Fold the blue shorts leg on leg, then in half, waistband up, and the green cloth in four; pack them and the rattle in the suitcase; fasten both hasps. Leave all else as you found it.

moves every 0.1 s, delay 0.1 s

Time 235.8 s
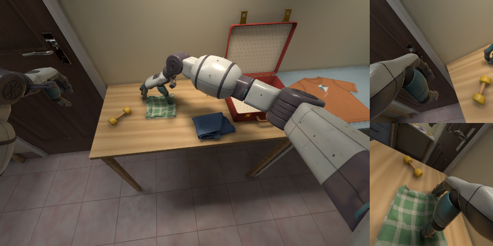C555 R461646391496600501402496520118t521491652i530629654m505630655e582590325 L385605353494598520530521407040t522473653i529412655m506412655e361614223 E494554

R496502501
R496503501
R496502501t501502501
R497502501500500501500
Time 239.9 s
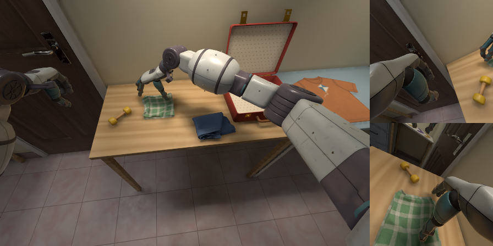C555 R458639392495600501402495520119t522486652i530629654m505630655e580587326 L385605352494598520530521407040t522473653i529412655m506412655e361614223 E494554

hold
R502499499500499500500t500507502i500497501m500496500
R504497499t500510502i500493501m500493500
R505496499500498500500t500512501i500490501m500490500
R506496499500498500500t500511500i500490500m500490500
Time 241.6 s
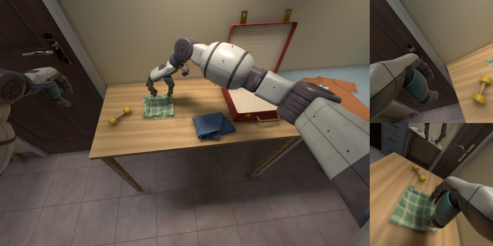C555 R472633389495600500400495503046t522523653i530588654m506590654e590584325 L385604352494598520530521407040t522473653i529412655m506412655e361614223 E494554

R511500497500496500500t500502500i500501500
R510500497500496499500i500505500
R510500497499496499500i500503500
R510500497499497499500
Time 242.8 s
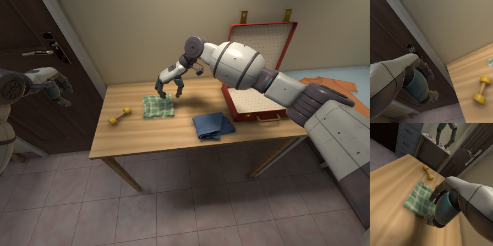C555 R482633386496600499401496490046t522525653i530591654m506591654e596584323 L385604352494598520530521407040t522473653i529412655m506412655e361614223 E494554

hold
hold
R499502500
R499504501
R498507501e499498501
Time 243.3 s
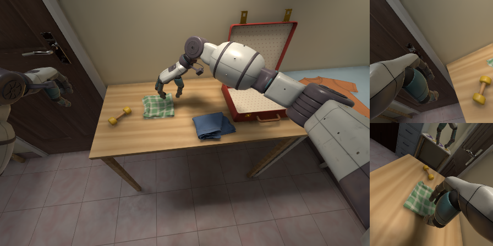C555 R482634386497600499401496490046t522525653i530591654m506591654e596585323 L385604352494598520530521407040t522473653i529412655m506412655e361614223 E494554

R498507501500499499500e498498501
R498508500
R497509500
R497510500
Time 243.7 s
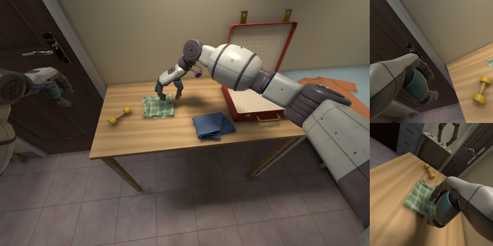C555 R481637386497600499401497489046t522525653i530591654m506591654e594585323 L385604352494598520530521407040t522473653i529412655m506412655e361614223 E494554

R498510501501499499500
R499510501
R499510500
R500510500
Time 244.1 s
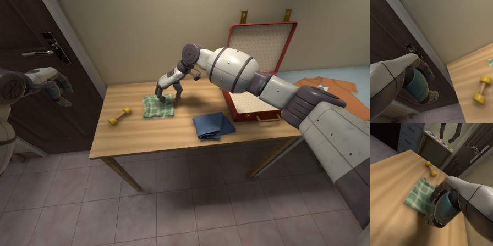C555 R480642387498600500401498488046t522525653i530591654m506591654e593587323 L385604352494598520530521407040t522473653i529412655m506412655e361614223 E494554

R500510500
R500509500500500499500
R500508500
R500506500
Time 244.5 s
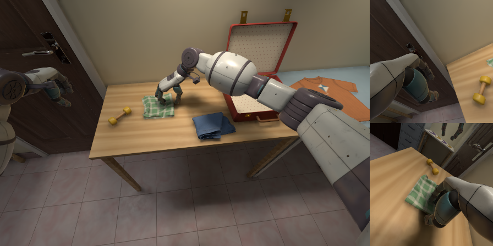C555 R480646387499600500401499488046t522525653i530591654m506591654e592588322 L385604352494598520530521407040t522473653i529412655m506412655e361614223 E494554

R500505500
R500504500m500501500
hold
R500504500
Ri500500501m500501501
Rt499502500m500500501
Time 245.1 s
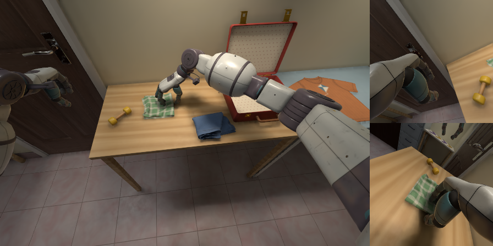C555 R480646387499600500401499488046t522525653i530591655m506591654e591589322 L385604352494598520530521407040t522473653i529412655m506412655e361614223 E494554

R499504500t500505500i500496500m500496500
R498505499t500505500i500494500m500495500
R497505499500500500500t500504500m500495500
R498504500t500504500i500495500m500496500
R498504500i500495500m500495500
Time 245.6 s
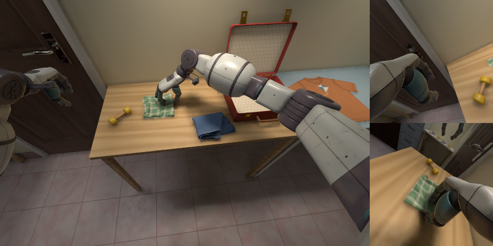C555 R479646387498600500401498489037t522529653i530586655m506585654e591589322 L385604353494598520530521407040t522473653i529412655m506412655e361614223 E494554

R497505500500500500500t500505500i500494500
R497505499t500506500i500495500m500496500
R497505499i500494500m500495500
R497505499500500501500t500507499i500494499
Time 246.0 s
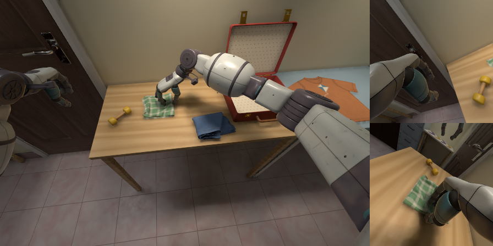C555 R478646387498600500401498489029t521530654i530580655m506580654e590589323 L385604353494598520530521407040t522473653i529412655m506412655e361614223 E494554

R497505500t500507499i500494499m500495500
R497505499t500507499i500495500m500495500
R496505499m500495500
R496505499499500502500t500507499i500496500m500495500
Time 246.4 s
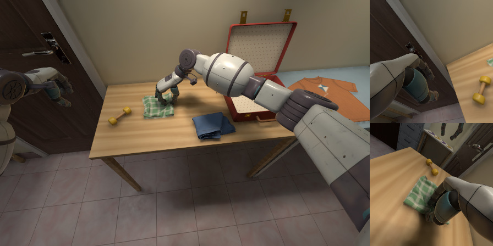C555 R477646387498600500401498489019t521534654i530573655m506574654e589589323 L385604352494598520530521407040t522473653i529412655m506412655e361614223 E494554

R496505499t500507500i500495500m500495500
R497505500t500507500i500495500m500495500
R497505500t501508500i500495500m500495500
Rt500510499i500494500m500495500
